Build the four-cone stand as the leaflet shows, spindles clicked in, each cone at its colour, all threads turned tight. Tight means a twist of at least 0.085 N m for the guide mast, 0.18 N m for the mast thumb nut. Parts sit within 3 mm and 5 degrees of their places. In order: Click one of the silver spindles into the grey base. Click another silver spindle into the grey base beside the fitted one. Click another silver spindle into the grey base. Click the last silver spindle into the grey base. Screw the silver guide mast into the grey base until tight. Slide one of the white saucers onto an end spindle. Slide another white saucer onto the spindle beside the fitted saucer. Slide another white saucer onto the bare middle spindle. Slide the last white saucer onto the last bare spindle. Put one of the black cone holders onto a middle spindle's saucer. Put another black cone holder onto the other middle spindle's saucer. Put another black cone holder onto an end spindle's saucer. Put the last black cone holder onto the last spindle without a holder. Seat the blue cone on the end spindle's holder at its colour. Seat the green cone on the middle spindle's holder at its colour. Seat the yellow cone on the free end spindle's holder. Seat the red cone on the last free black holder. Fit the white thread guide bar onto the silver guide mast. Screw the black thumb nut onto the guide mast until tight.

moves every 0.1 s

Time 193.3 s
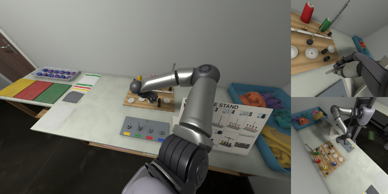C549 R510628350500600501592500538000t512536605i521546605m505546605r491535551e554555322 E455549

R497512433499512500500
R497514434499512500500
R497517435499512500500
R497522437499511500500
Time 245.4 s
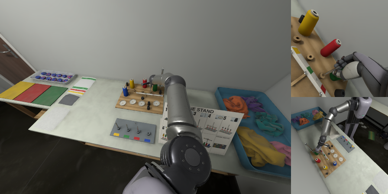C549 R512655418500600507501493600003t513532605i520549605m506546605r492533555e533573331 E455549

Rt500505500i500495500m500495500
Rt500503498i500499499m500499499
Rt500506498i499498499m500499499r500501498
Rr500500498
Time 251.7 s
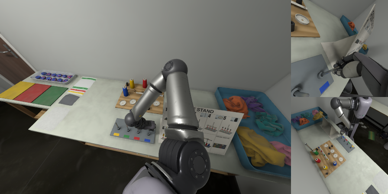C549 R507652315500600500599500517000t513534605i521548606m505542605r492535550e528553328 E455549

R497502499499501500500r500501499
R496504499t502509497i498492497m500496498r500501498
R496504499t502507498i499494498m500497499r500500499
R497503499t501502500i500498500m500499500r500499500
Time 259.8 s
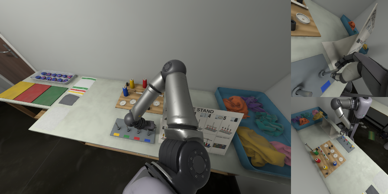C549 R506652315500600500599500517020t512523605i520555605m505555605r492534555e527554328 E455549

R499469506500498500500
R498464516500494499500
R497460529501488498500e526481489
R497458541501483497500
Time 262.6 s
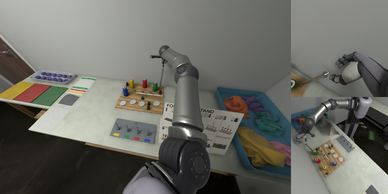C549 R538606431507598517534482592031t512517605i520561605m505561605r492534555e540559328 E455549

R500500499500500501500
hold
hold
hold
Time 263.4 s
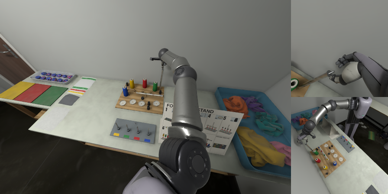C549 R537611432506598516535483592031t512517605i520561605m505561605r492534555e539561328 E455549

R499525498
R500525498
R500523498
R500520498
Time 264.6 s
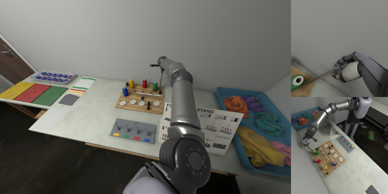C549 R537622432506598516535483592011t513529604i519552605m505552605r492534555e538566330 E455549

Rt501510497i500494498m500494498
Rt503521491i498487495m499488495r500500498
Rt505531482i497483492m499484491
Rt504528484i497485493m499486492r501500497
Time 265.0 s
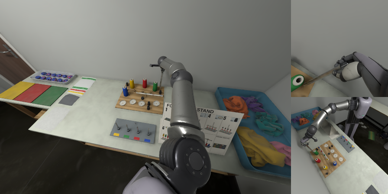C549 R537622432506598516535483592006t513531603i519550605m506550605r492534553e538566329 E455549

Rt504528485i498483493m499485492
Rr500500498
Rt503527486i497484493r500500498
Rt503525488i494489495m497486493r500500498
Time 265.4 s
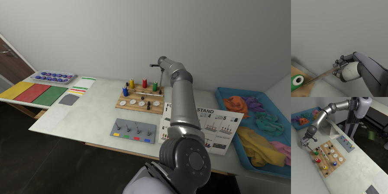C549 R537622432506598516535483592005t512531603i523547604m507550605r492534551e538566330 E455549

Rt503521490i494492496m497488494r500500498
Rt504519492i496492497m499489495r500500498
Rt504518493r500501498
hold
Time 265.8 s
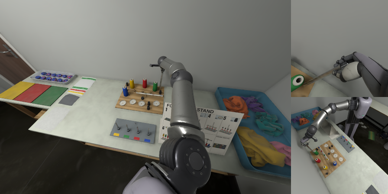C549 R537622432506598516535483592006t513531604i521549605m506550605r492534548e538566330 E455549

R499498497t503518493m499490495
Rt502517493i497491496r500501499
Rm499491496
hold
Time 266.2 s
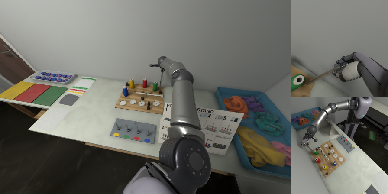C549 R537622431506599516535483592006t513531604i520549605m505550605r492536547e538566329 E455549

Rt502518492i498490496m500490495r499501500
Rt502520492i498489496m500489495
Rt502520491i498488495
hold
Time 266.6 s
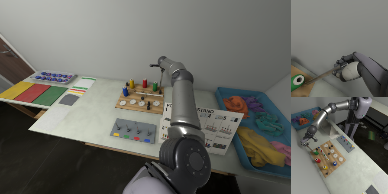C549 R537622431506599516535483592006t513531604i521549605m505550605r491536547e538566329 E455549

Re504505500
Ri497489496
Re509510498
Rt502519492
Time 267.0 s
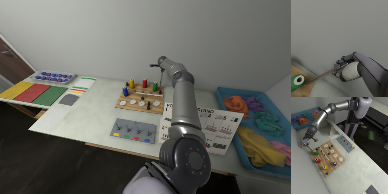C549 R537622431506599516535483592006t513531603i520549605m505550605r491536547e539567329 E455549

Re508511499
Rt502518493
Ri498489496m500490495e506512500
Rt502517493i498490496
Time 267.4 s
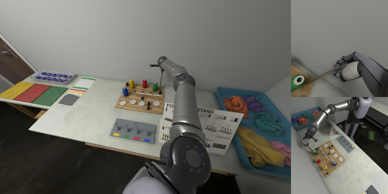C549 R537622431506599516535483592006t513530604i521549605m506550605r491536547e542570329 E455549

Rt501517493e505510499
Rm499491496
Rt501516494i497491497
hold
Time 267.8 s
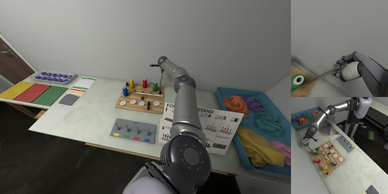C549 R537622431506598516535483592007t513530604i520549605m505550605r491536547e543573329 E455549

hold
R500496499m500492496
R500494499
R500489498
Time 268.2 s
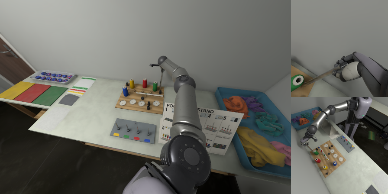C549 R537621431506599516535483592007t513530604i520549605m505550605r491536547e543573329 E455549

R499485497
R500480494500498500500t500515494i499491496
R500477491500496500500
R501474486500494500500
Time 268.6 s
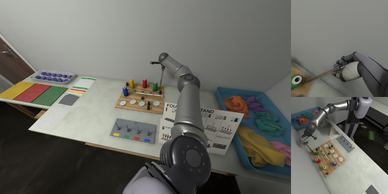C549 R537615430506599516532483593007t513530604i520548605m506550605r491536547e546570328 E455549

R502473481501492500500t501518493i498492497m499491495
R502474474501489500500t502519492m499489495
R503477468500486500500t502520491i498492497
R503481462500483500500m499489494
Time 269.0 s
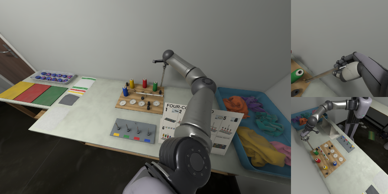C549 R538607421503598517519482597006t513531604i520548605m505550605r491536547e559570322 E455549

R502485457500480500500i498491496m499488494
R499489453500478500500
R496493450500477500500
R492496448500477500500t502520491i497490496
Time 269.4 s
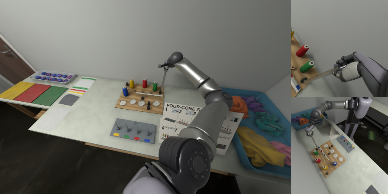C549 R538604405499598518494482598006t513531603i520548604m504550605r491536547e574577311 E455549

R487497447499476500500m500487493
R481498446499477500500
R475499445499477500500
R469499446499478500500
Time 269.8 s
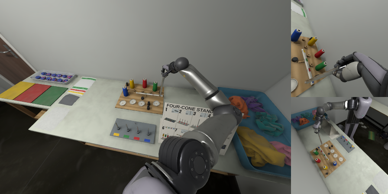C549 R531603387495598517467482593006t513531603i519549605m504550605r491536547e581586300 E455549

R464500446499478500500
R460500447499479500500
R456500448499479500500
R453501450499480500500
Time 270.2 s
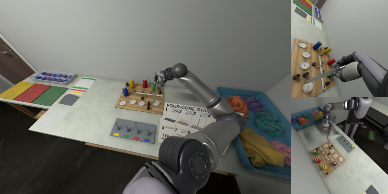C549 R518603369491598515445482582006t513531603i519549605m504550605r491536547e584590294 E455549

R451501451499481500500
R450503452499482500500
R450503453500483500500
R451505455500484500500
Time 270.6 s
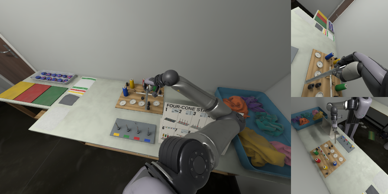C549 R501605353488598513429483568006t513531603i519549605m504550605r491536547e584589295 E455549

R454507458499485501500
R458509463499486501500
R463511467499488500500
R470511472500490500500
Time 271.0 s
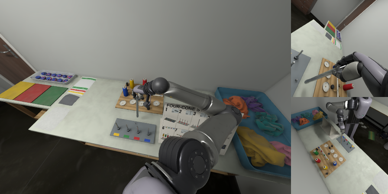C549 R487608340486599510419483556006t513531603i519549605m504550605r491536547e582586300 E455549

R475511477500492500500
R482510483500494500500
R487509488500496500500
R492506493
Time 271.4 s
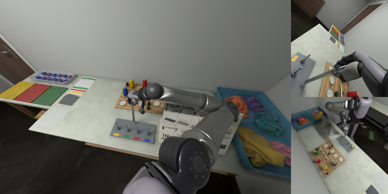C549 R481612334486599509416483551006t513531603i519549605m504550605r491536547e580584304 E455549

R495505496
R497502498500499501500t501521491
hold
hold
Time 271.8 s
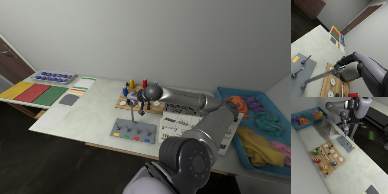C549 R480613334485598509415482550006t512531603i519548605m504550605r491536547e579584304 E455549

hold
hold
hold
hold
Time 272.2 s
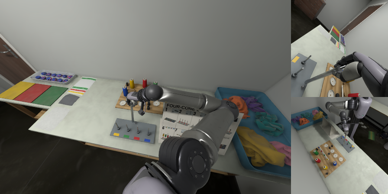C549 R480613334485598509415482550006t512531604i519548605m504550605r491536547e579584304 E455549

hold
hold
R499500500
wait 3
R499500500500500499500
